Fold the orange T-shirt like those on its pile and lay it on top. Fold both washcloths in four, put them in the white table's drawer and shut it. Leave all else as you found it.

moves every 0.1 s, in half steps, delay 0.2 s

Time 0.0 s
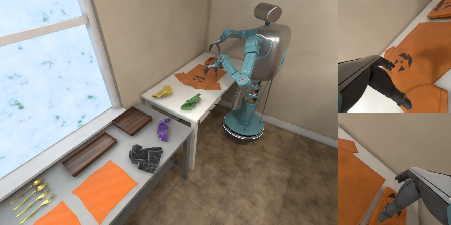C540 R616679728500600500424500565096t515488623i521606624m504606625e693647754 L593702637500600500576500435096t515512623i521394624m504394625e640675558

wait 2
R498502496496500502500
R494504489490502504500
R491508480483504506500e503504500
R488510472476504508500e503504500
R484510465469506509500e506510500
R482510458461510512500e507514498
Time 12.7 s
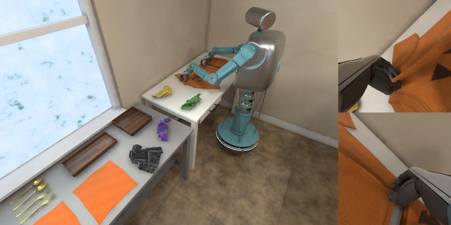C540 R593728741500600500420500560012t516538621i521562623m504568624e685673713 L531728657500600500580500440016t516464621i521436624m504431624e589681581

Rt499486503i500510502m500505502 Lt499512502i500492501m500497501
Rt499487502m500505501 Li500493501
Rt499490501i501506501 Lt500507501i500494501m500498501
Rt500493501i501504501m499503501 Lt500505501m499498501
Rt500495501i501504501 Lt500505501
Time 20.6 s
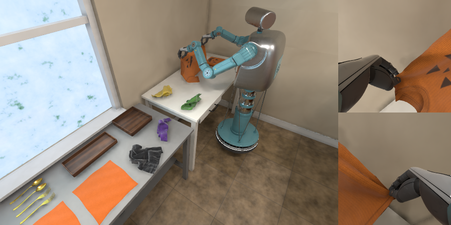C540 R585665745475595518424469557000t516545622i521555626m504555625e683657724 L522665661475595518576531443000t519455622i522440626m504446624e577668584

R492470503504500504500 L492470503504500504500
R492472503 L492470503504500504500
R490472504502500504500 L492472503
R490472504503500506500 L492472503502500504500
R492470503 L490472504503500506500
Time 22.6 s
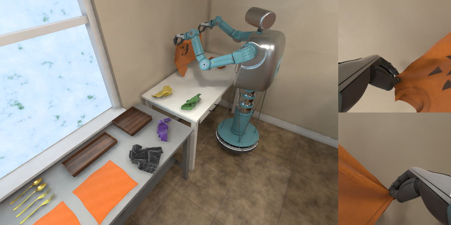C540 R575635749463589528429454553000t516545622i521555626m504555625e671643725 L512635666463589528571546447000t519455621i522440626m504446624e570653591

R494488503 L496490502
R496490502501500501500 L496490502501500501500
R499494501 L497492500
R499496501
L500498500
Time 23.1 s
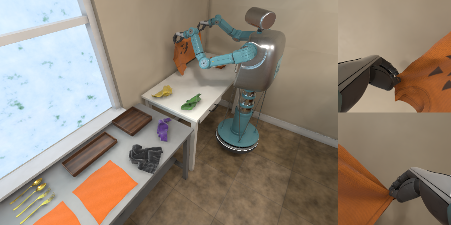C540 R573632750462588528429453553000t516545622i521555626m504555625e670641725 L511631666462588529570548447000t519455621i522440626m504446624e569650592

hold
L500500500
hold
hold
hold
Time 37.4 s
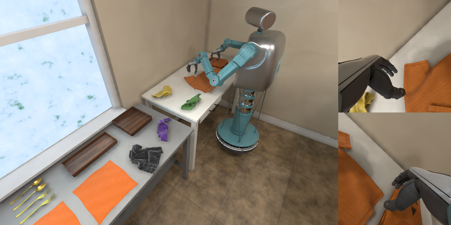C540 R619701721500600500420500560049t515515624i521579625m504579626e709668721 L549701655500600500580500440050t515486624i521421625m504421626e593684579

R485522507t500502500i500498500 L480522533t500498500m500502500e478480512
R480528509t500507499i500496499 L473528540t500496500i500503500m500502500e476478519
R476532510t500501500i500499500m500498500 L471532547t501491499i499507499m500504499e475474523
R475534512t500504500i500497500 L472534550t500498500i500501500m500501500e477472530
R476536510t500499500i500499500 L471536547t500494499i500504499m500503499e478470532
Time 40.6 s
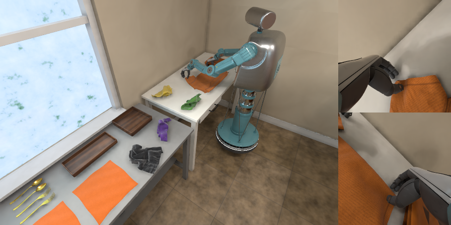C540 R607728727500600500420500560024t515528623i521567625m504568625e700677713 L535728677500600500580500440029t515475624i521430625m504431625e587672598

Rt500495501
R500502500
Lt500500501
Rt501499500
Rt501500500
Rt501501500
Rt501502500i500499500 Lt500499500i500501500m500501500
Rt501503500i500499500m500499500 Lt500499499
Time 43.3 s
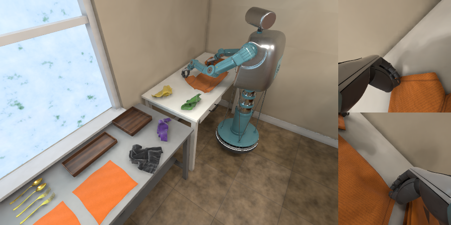C540 R607728727500600500420500560000t516542622i521556624m504557624e701677713 L535728677500600500580500440000t517457621i521444623m504444623e587672598

Rt502521490i499483493m500493497 Lt502478490
Rt503525487i499480491m501492496 Lt503474486i499520491m500507497
Rt504530483i498477488m501491495 Lt504470483i500523489m500508496
Rt504531482i498476487m501490495 Lt504469482i499524488m500509495
Lm500507496
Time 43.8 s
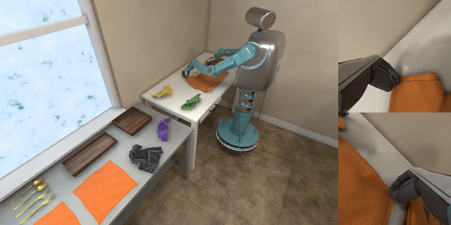C540 R607728727500600500420500560000t516543622i522555625m504553623e701677713 L535728677500600500580500440000t516457622i520444624m505447623e587672598

Lt504468482i498524488
Ri498475487 Lm501507497
Li498525488m501507497
Li498526487
Rt505531482m500490495 Lt504467481m501508496
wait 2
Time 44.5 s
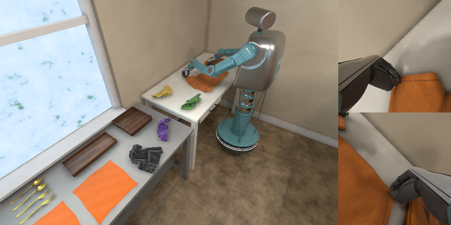C540 R607728727500600500420500560000t516544622i522554625m505553623e701677713 L535728677500600500580500440000t517457622i521445625m504450622e587672598

hold
hold
R500500500 L500496500
R499498501 L501490499
R499494501501500501500 L503482497501500501500
R499488501 L506474497
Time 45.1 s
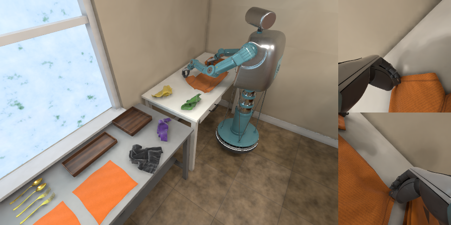C540 R607728727500600500420500560000t516544622i522554625m505552623e701677713 L535727677500600500580500440000t517457623i521445625m506450623e587672598

R499484501501500501500 L507466496501500501500
R497482503503500503500 L507462496501500501500
R497484503503500503500 L508460494500500503500
R497484500503500503500 L510460493502500504500
R497482500502500504500 L511462494
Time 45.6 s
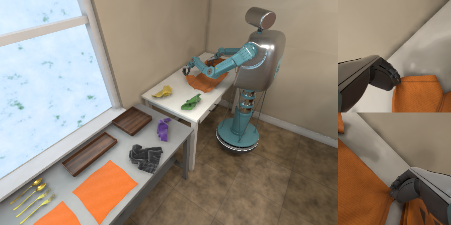C540 R607725727498600501420498560000t516544622i522554625m505552623e701676714 L537719676498600502580502440000t517457623i521445625m506450623e586674594

R500484500502500504500 L511464491503500503500
R501486499503500503500 L514464491503500503500
R503486497503500503500 L518464487503500503500
R506486497504500504500 L522464482502500504500
R507484496504500507500 L526464481503500506500
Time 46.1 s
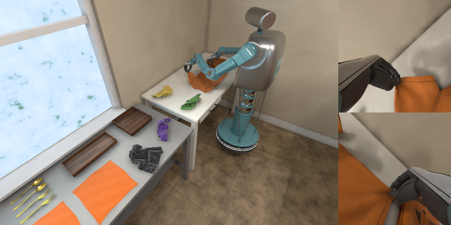C540 R607720727495600504420494560000t516544622i522554625m505552623e702676715 L540709674495600504580506440000t517457623i521445625m506450623e586675590

R510486493504500507500 L531466479506500506500
R510486493504500507500 L532468475504500504500
R510488493504500504500 L532472475503500506500
R510490493504500504500 L531476477503498506500
R511492491503500506500 L533482477503500506500e504510473
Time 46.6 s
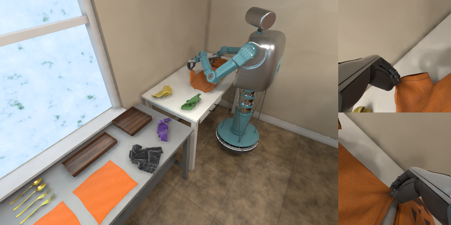C540 R609716726490599508421487559000t516544622i522554625m505552623e706676715 L547699668490599508579513440000t517457623i521445625m506450623e587679583

R511492491503500506500 L535486475503500506500i498526487
R512494490503500506500 L538488472504500504500
R515494490506500506500 L538488472504500504500
R517496488506500506500 L538488472503500506500m499509495
R517496488503500506500 L538490472503500506500t504466480i498527486
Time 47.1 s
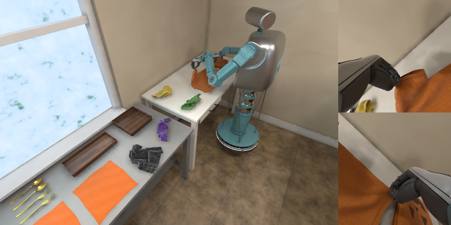C540 R612714723485598511421481559000t516544622i522554624m505552623e710676714 L556695661485598512579519441000t517457623i521445625m506450623e589682576

R514496488502500504500 L535494475503500503500
R512496490503500503500 L529494478503500503500
R508500494503500503500 L521496484
R506500497 L514498491m502507497
L507498496
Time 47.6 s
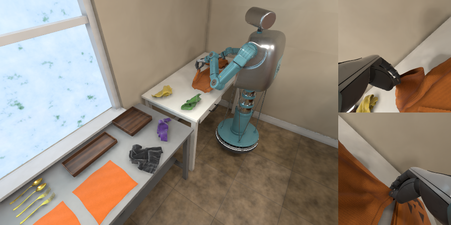C540 R615713721481597514422476558000t516544622i522554624m505552623e716676713 L565693655481597515578524442000t517457623i521445625m503452622e593686569

L501500499500500500500m501507496
hold
hold
hold
hold
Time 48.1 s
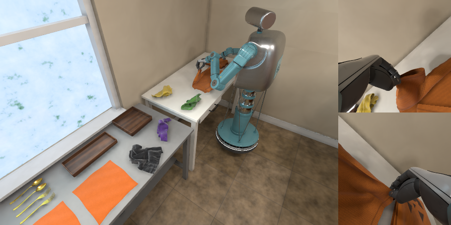C540 R616713720480597515422475558000t516544622i522554624m505552623e717677713 L566692654481597515578524442000t517457623i522445625m504452622e593686568

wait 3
R503500497501500501500 L506502497
R504500496 L511504494
R507502496503500503500 L519508485
R508502494 L525510480
R511504491503500506500 L532514475e512506473
R514504491503500506500e518498498 L536518474
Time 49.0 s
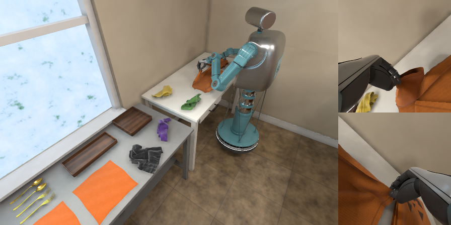C540 R617713720479596516423473558000t516544622i522553624m505552623e718677712 L569694652481597515578524442000t517457623i522445625m504452622e595687566

R515504490503500506500e518498498 L538518472
R514506488504500504500t505532481e518502492 L538518472t504465480
R512506490506500506500e518504490 L536520474
R512506490504500507500 L535522475
R511508491503500506500 L532524478500500503500
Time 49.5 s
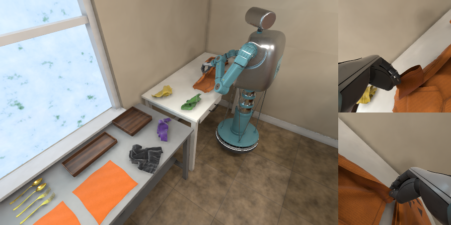C540 R620714717475595519424468557000t516544622i522553624m505552623e723677711 L579698644480597515578525442000t517457623i522445625m504452622e599689558

R511508491504500504500 L529524478
R511510491504500504500 L529526478503500503500
R511510491503500506500i497476487 L528530480504500504500
R511512494503502506500 L526532481504500507500
R511512494506500506500 L524532481504500507500
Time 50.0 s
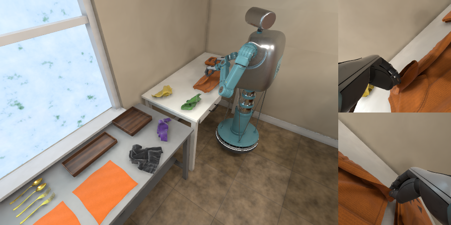C540 R623716715470593523426462555000t516544622i522553624m505552623e727678708 L587705638478596516577527442000t517457623i522445626m504452622e606691549

R510512493506500506500 L522528482504500507500
R508510494503500506500 L519526485504500507500
R507510496503500506500 L515526487503500506500
R507512496504500504500 L514524488504500504500
R506512494504500507500 L514522491506500506500e508494480
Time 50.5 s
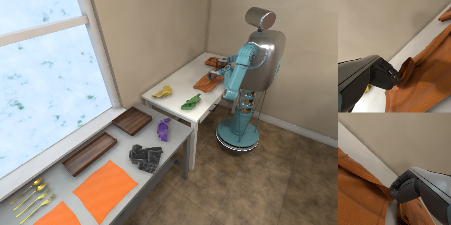C540 R625719713465590526428456554000t516544622i522553624m505552623e731679704 L593712634472594520575535444000t517457623i522445626m504452622e612691539

R504512496504500507500 L514522491504500507500
R506510497504500504500 L511522491503500506500
R506510497504500504500 L510520493504500504500
R504510496503500506500 L508516494504500504500
R503508497502500504500 L508514494
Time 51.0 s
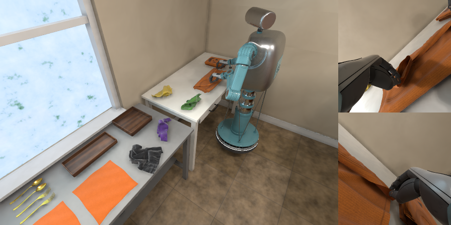C540 R627722712461587530430451552000t516544622i522553624m505552623e734681701 L596718632467591524573540445000t517457623i522445626m504452622e615689534

R503504500503500503500 L506510494501500501500
R501504499 L503506497501500501500
hold
L500502500
hold
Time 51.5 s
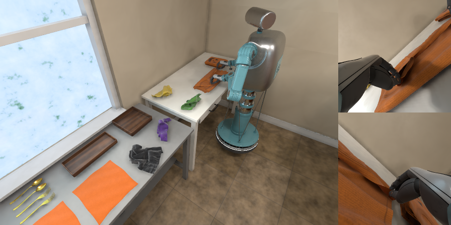C540 R627724712458585531432448551000t516544622i522553624m505552623e735681698 L598721630466590526572543446000t517457623i522445626m504452622e617689532

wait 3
R503502500t505531482i497476488 L500502500
R504504498t503523488i498482491m500494497 L501502499499500499500t502474487i498521490m501503498
R506504497t501506498i499495498m500501500 L504502498497500497500t499493497i499508497m500496501
R504504496t500494502i500504500m500506502 L504502498497500497500t498505501i500500499m500492503
Rt500488502i500508500m500510502 L501502499t498512502i500495500m500487503
Rt501487502i500508500m500509501 Lt498513501i500494499m500487502
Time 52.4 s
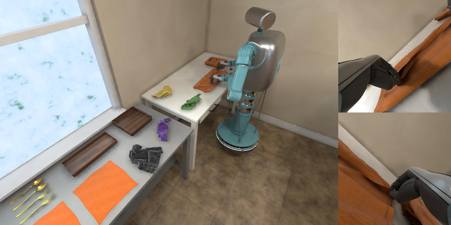C540 R628724711459585531431448551000t515543622i521554625m504552623e736681698 L598722630466591525573542446000t517457623i521444626m504451623e618689532

Rt500492501i500505501m500504501 Lt499508500i500495500m500494500
Rt500498500 Lt500502500m500499500
Rt500501500i500499500m500499500
Lt501496500i500501500
Lt501491498i500504499m500502499
Rt500498500i500502500m500503500 Lt501490497i500505498m500503498
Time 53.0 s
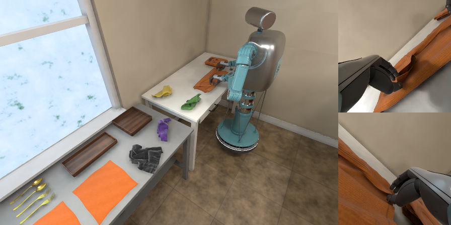C540 R628725711458585531432448551015t515532624i521562625m504562626e736682698 L598722630467591524573541445015t515469624i521438625m504438625e618689532

Lt500495498i500502499m500501499
Rm500502500 Lt499505501i500497501m500498501
Lt499510502i500494502m500496501
Rt500497500i500503500m500502500 Lt499510502i500494501m500495501
Rm500503500 Lt500508501i500494500m500495500
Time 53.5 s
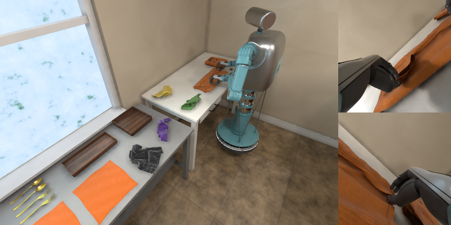C540 R628725711458585531432448551018t515530624i521563625m504564625e736682698 L598722630467591524573541445005t516461622i521442624m504440624e618689532

Li500496500
Lm500498500
Rt500497500i500503500m500502500 Lt500503500i500498500m500498500
Rt500497500m500503500 Lt500504500i500497500m500497500
Lt500503500
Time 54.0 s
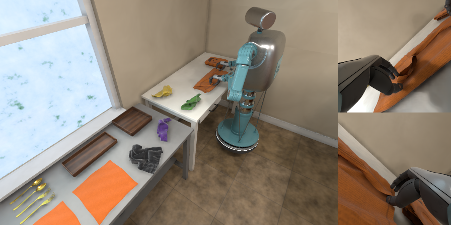C540 R628725711458585531432448551024t515527624i521566625m504567625e736682698 L598722630467591524573541445024t515472624i521434625m504433625e618689532

Rm500501500
Rt500497500i500502500m500501500 Lt500502500i500498500m500498500
R501498499m500501500 L501498499499502499500
R506494497499500499500t500496500i500503500m500502500 L501494499496502496500t500503500i500498500m500498500
R508490494497500497500t501496500m500502500 L503490497496504493500
R510486493496500496500i500502500m500503500 L506486497494506492500t500503500i500498500m500498500
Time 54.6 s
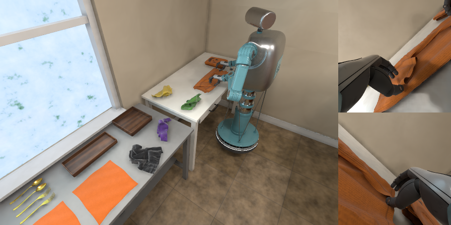C540 R629724711459585531431448551032t515524624i521570625m504570625e736682698 L598722630468592524573540444032t515476624i521430625m504429625e617689532

R510482493494500494500t500499500 L506484494491506489500
R510480493496500493500t500498500i500502500m500502500 L504482496490508488500t500502500i500497500m500497500
R508480494496500493500t500499500 L503482497491510489500m500498500
R504480496494500492500t500499500m500501500 L503484500493510490500t500502500
R501480501494498492500m500501500 L502484504491510492500
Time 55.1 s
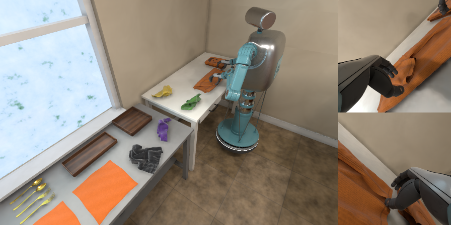C540 R631720709463589528429454553039t515520624i522573625m504574625e737679700 L600718629478596519572529437038t515480624i521426625m504426625e614688532

R499480504494494489500t500499500i500501500m500501500 L502484510491512492500m500499500
R496478507494488486500e487470543 L500484520491514492500
R495476509493482485500t500499500m500501500e487460551 L499484527491516492500i500499500
R493476510491478483500e486454553 L499482533490518493500
R492474512492476482500t500499500i500501500 L501482537490520493500t501501500
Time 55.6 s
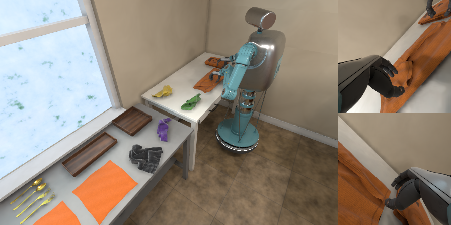C540 R632715709471593521422464551041t515519624i522575625m504575625e736675707 L601713631487598513567518428041t515481624i521425625m504425625e608688536

R492474512492474482500 L501482540490522493500
R492474512491472480500t500499500m500501500 L501484542491520492500i500499500m500499500
R492476512491472480500 L501484542491520492500t500501500
R492478512491474483500t500499500i500501500 L501484540491518495500
R493482510491478486500 L501488534493516496500
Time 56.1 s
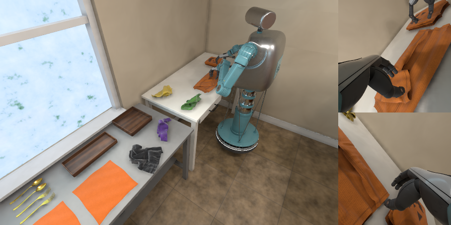C540 R630708712484598509407482532043t515518624i522576625m504576626e731662720 L601709641496600506553507415043t515482624i521424625m504424625e600688550

R495484509494482489500t500499500 L502490530496512496500t500501500m500499500
R496488504497486492500 L502492521497508497500
R497492503497490494500 L500494514499506499500
L500498506499504499500
hold
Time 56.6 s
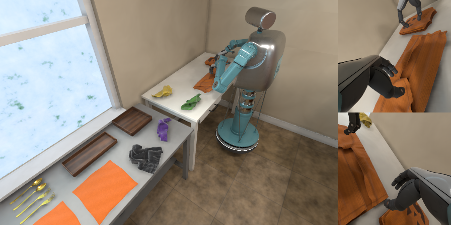C540 R629704714494600502401494516044t515517624i522576625m504576626e727655726 L602706649500600501542501409044t515483624i521424625m504423625e596688561

hold
R499502501500498500500 L504500504500502500500
R497502503500494500500 L510502510500506500500
R496504502500490497500 L520504519500510500500e496500518
R494506503500486497500 L526504528500514500500
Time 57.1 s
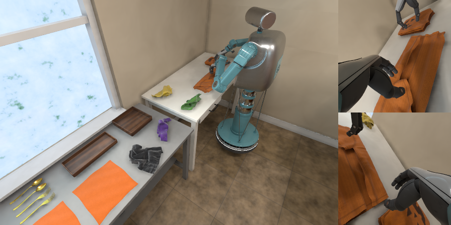C540 R628704714495600501401495513044t515517624i522576625m504576626e726654726 L603706650500600500540500408045t515483624i521424625m504423625e595687563

R492506503500482500500 L533504535500518500500
R490506504500478500500 L539504540500520500500
R490508504501474499500 L546506547500524500500
R489510506501472499500 L549508553500528500500
R489512506500470497500 L554510554500528500500
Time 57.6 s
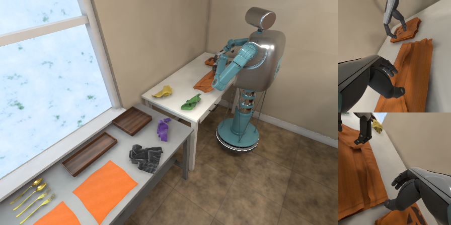C540 R627705715496600500400496497044t515517624i522576625m504576626e724654727 L611707659500600500526500403045t515483624i521424625m504423625e596688570

R487512505500470497500 L557508557501530499500
R487512505500470497500 L558510558501530499500
R487514507501468499500 L557510559500530500500
R489514506500468500500 L557510557500530500500
R489514506500472500500 L555510555503528500500
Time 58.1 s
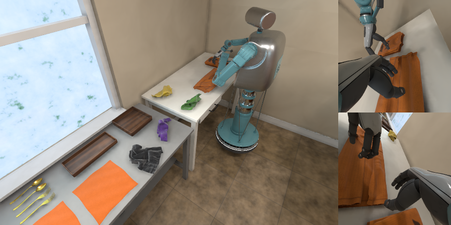C540 R623709716498600500405498470044t515517624i522576625m504576626e718654728 L626710674500600499498499400045t515483624i521424625m504423625e599687585

R490516504501474499500 L551512551503526500500e510480551
R489516503501476499500 L548512548501522499500e494468552
R492516503500480497500 L539512543501518499500e490464548
R494514503500484497500 L535512536500516500500e495468543
R494514503501488499500 L526512528500512500500e499476533
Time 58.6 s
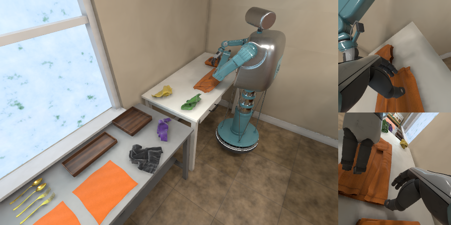C540 R621713717499600500415499447044t515517624i522576625m504576626e711657728 L640713688500600500475500403045t515483624i521424625m504423625e602681600

R497516503500492500500 L519512521501508499500e501484523
R500518500 L514516514e500490514
R501520499 L510518510e500492511
R500520500 L507520507500500500500e500494508
R499520501 L504520507e502494507
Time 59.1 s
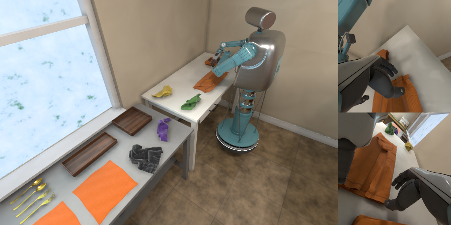C540 R620717718500600499420500440044t515517624i522576625m504576626e707659727 L646717694500600500467500406045t515483624i521424625m504423625e602675608

R500518500 L503518506e499492507
R500512500 L503514503e497492506
R500506500
hold
hold
